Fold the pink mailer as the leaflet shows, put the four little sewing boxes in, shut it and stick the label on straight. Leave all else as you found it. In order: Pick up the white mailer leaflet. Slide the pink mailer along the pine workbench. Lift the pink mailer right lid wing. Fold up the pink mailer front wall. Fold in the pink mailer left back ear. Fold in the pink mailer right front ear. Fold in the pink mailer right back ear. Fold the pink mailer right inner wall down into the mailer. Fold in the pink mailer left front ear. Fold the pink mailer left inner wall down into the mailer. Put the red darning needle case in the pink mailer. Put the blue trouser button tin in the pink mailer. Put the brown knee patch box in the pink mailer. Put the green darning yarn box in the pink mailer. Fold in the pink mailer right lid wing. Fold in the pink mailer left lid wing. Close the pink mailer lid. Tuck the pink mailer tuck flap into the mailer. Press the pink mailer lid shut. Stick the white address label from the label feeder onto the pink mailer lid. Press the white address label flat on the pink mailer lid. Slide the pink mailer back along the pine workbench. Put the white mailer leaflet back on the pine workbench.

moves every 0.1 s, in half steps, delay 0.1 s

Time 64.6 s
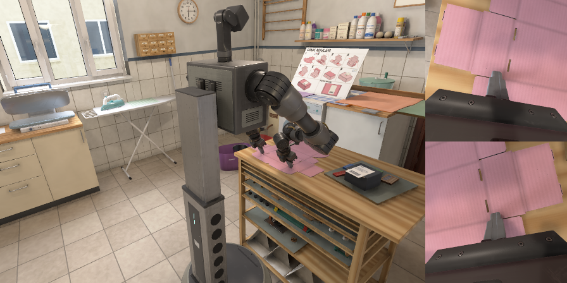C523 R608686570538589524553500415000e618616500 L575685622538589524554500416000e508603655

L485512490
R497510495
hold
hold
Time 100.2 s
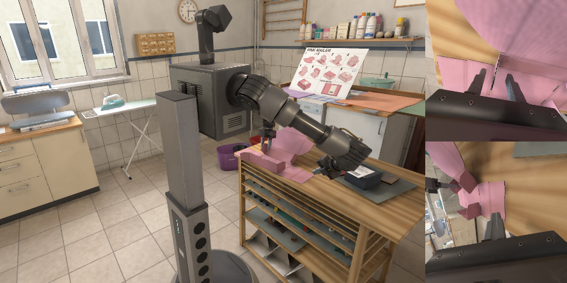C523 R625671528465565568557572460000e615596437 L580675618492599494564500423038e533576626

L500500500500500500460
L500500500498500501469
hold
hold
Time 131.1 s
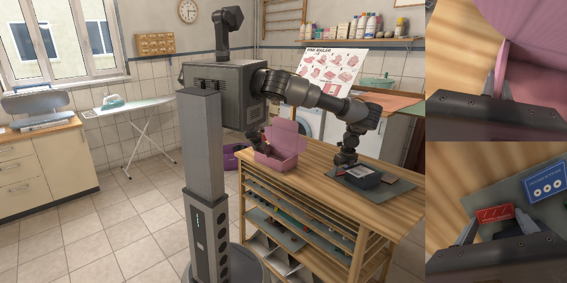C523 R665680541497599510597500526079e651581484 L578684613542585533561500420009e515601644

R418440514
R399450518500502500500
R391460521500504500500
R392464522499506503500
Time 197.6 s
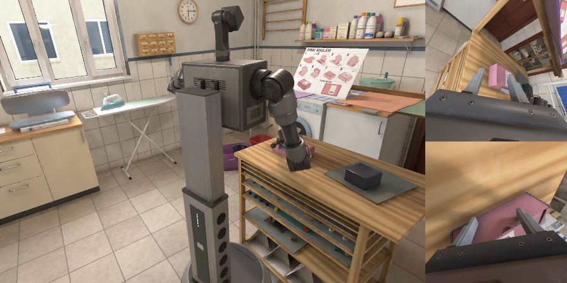C523 R614679607514585551448463577085e597634505 L559627661590543507534439429051e438575665

R576498553
R575498551
R561498540e526472547
R539496526
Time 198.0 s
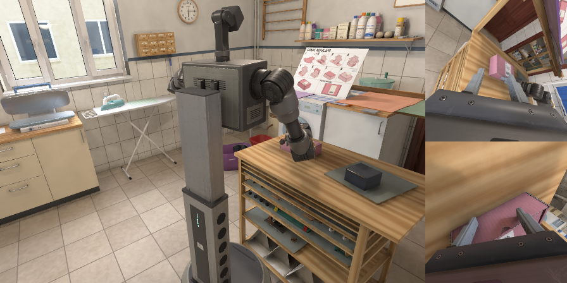C523 R627679616514585551448463576085e604628516 L559627661590543507535439429051e438575665

R495486491
R458472457501498497491
R462458429498496492500
R490446417495494487482e478524448
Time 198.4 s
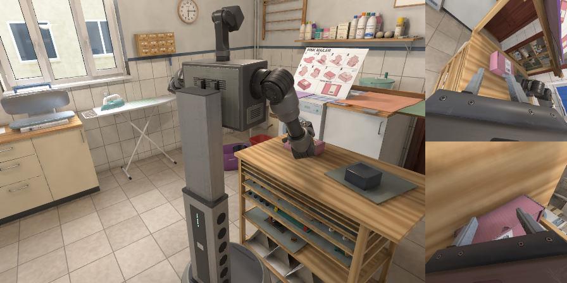C523 R624674611515585551446464576076e602631511 L559627661590543507534439429051e438575665

R520442416494494485500
R530446421492492484492
R531454435494494485500
R526464450495494487500e506498506
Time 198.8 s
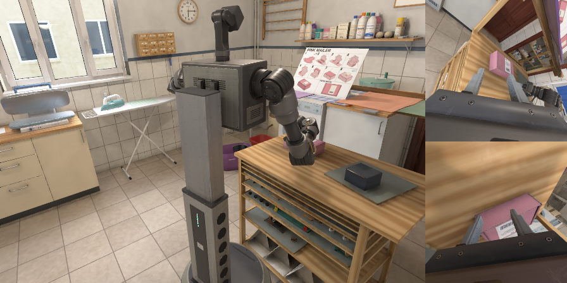C523 R628663597521585549439472574059e599633506 L559627661590543507534439428051e438575665

R522466459496496489500e579466481
R524464455496494489491e658420448
R534458436493494488500e693376429
R535462426491494489500e659374438
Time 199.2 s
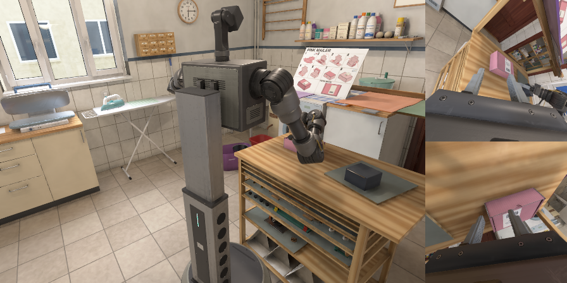C523 R633656588527584548434480573050e623620498 L559627661590543507534439429051e438575665

R522474447e588418464
Re531468486
hold
R498500501
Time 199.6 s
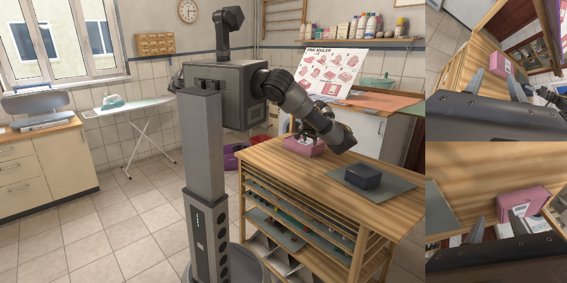C523 R636651580529584546432484572050e634610493 L559627661590543507534439428051e438575665

hold
B500500498
B499500494
B497500488
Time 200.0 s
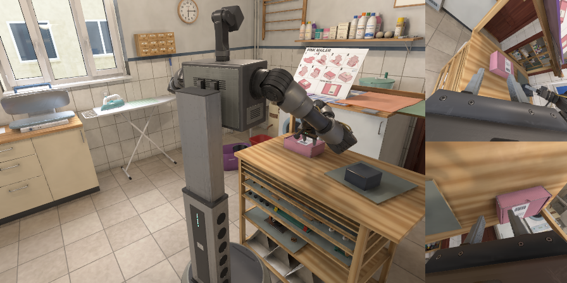C523 R637651580529584546433484572050e634610492 L559627661590543506534439428051e438575665

B496500482
B495500476
R501500497 L502500496 B493500470
B492500465
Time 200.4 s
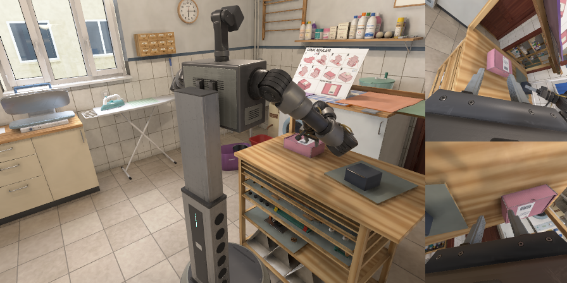C523 R638651571532584544437484576050e630610482 L565627656590543501530439427051e446575667

B491500459
B490500454
R499500498 L500498500 B488501448
B488501444
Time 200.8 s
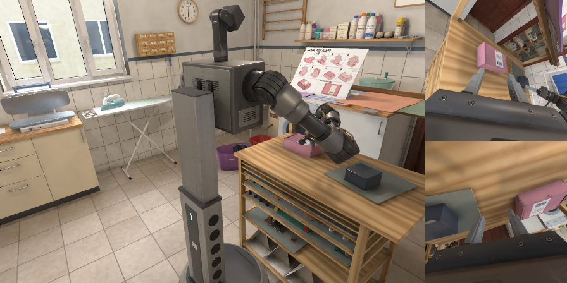C523 R640651552537584540446484583050e621610463 L579627645590543491521439424051e462575671

B487501439
L501500497 B486501437
B484501432
R499498498 B484501429
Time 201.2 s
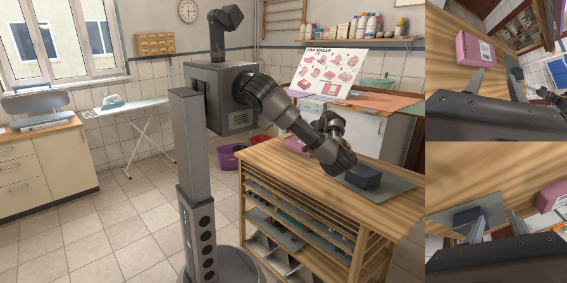C523 R639651519544584532464484592050e604610439 L597627623586543473505439421051e486575672

B483501424
B482501421
B481501418
R499500498 B481501416
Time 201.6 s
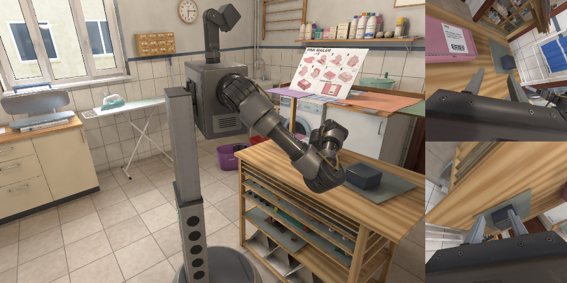C523 R629651485550584521485484598050e577609414 L612627596578543454488439422051e514575668

L500498500 B481502412
B481502410
B480502411
B480502411
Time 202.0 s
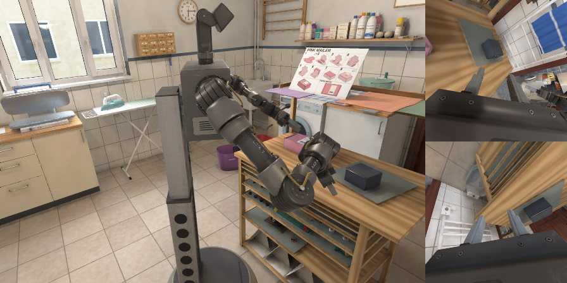C523 R609651449554584508510484598050e542609394 L621627561564543436469439427051e544575656

L498500501 B479502408
B480502410
B480502411
B480502411
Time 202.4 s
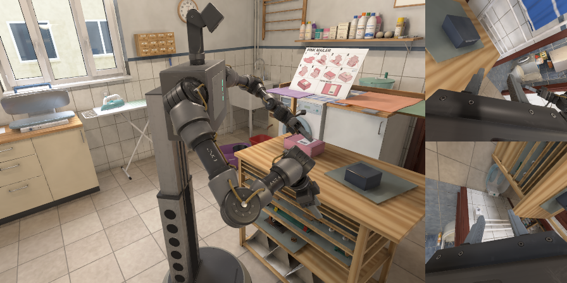C523 R584651422554584495532484593050e501610384 L621627528548543423453439436051e571575635

B480502411
B481502414
B481502415
B481502416
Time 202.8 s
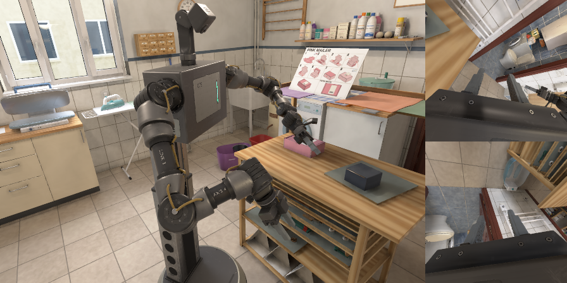C523 R550651400551584482555484582050e459610384 L612627493527543414438439450051e591575609

B482502420
B482502423
B483502426
B484501430
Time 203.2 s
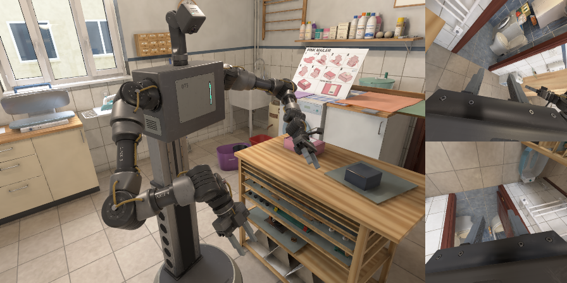C523 R514651388545584471573484567050e423610393 L596627464506543410428439466051e603575583

B485501433
L501500502 B486501436
B487501439
R501500502 B488501446
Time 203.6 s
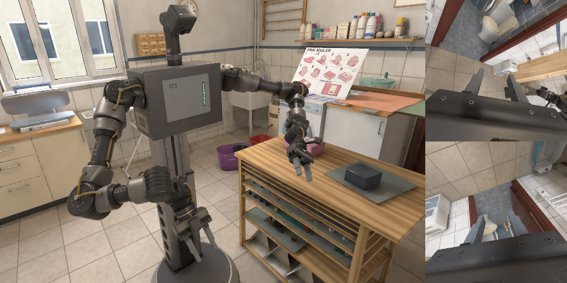C523 R484651385539584462584484552050e396610406 L579627444489543411423439481051e608575560

R503500501 L501500502 B489501450
B490501455
B491501460
B492501465
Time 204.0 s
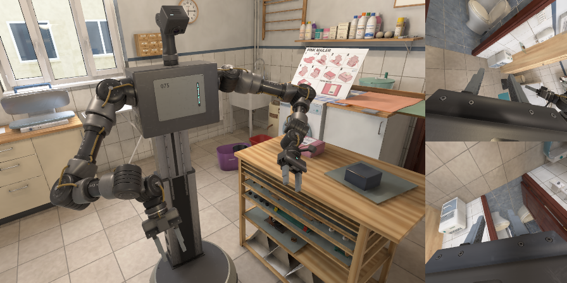C523 R462651386533584457591484539050e378610419 L564627431476543413421439492051e609575543

B494501472
B495501477
R503500501 L503500501 B497501482
L504500502 B498501488
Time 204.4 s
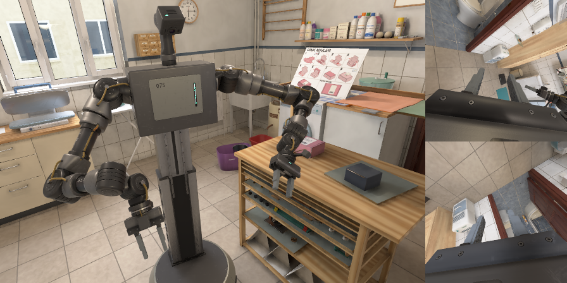C523 R449651388530584455593484532050e370610426 L555627425469543415421439498051e608575534

B499501494
R502500499 B498501497
B494501498
B488501496
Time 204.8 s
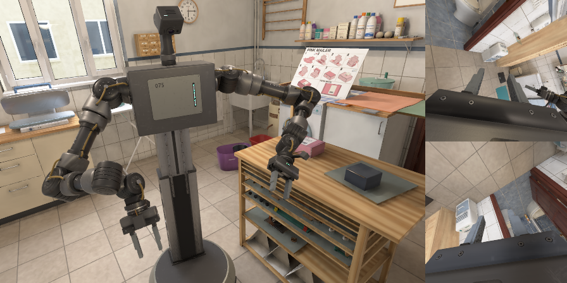C523 R447651389529584454594484531050e369610429 L553627424468543416421439499051e608575533

B481501496
B476501497
B470501497
B465500496
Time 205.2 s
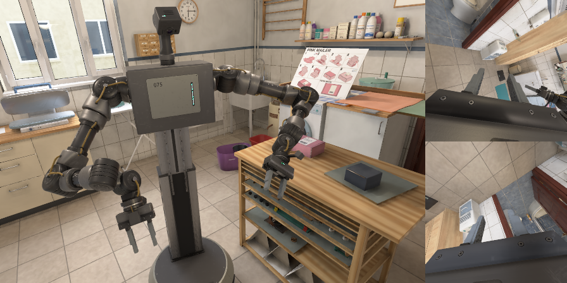C523 R439651398527584453595484528050e362610440 L546627431465543417421439502051e605575537

B460500495
B454500493
B449500490
B445500488
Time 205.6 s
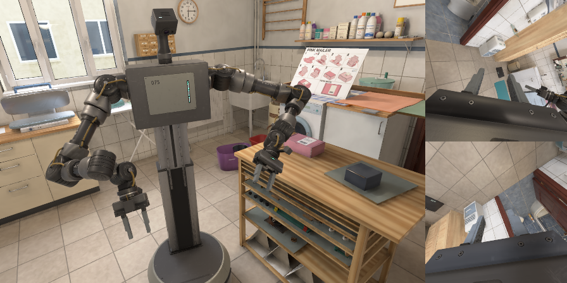C523 R430651413526584453596484525050e353610460 L539628442463543418421439504051e599575550

B441500486
B438500484
B434500483
B431501481
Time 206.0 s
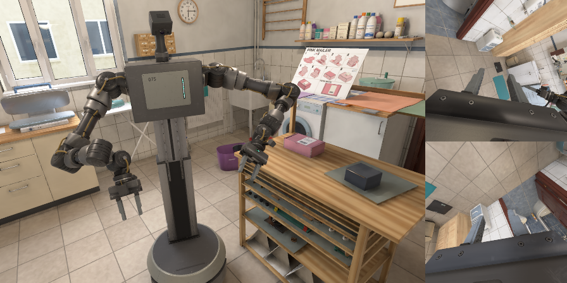C523 R417651438524584451597484521050e342610490 L526627462459543420421439508051e591575567

B429501479
R497498502 L497498502 B426501479
B425501479
B424501477
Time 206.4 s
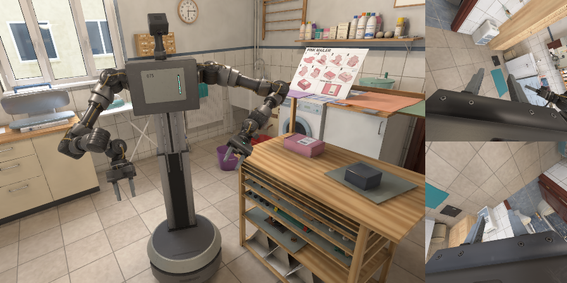C523 R401651469521584450598484515050e329609525 L512627487454543422422439512051e583575587

B424501477
R502502499 B421501477
B422501476
B424501476
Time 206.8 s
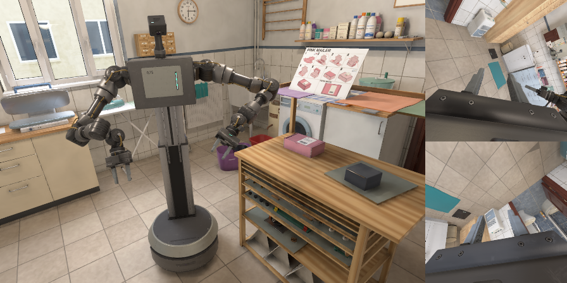C523 R385651507517584449598484508050e319610564 L497627517449543426423439518051e576575609

B423501476
B426501477
B429501478
B431501479
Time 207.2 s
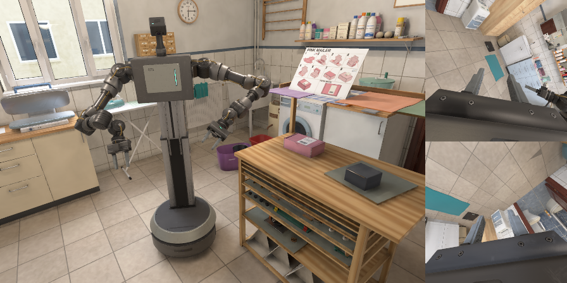C523 R373651541514584448599484501050e311610602 L485627543444543429424439523051e571575630

L501502497 B434501480
B437501481
B440501482
L502500499 B444501483
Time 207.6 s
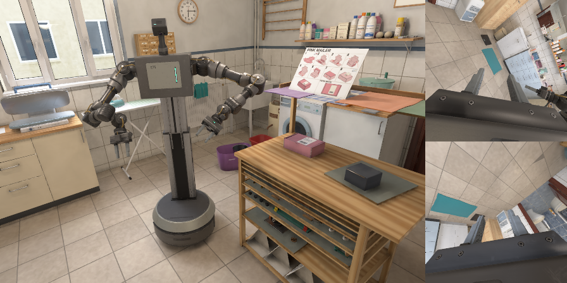C523 R365651570511584447599484496050e306610634 L477627566440543432425439527051e567575648

R502500499 B449501484
B453501486
B459501489
B464501490
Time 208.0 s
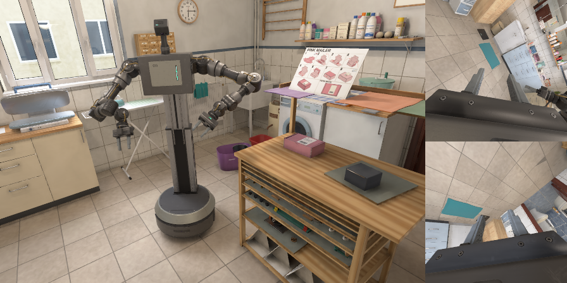C523 R361651591509584446598484492050e304610659 L472627582438543435427439530051e565575662

B470500492
B475500494
L501502497 B481500495
B486500495
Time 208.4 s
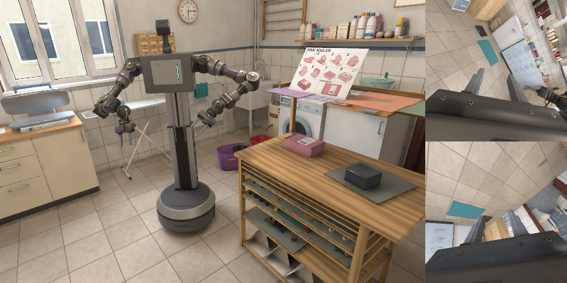C523 R358651604508584446598484490050e303610672 L470627593436543436427439532051e564575670

B493500497
B498500500
B503500507
B507500518
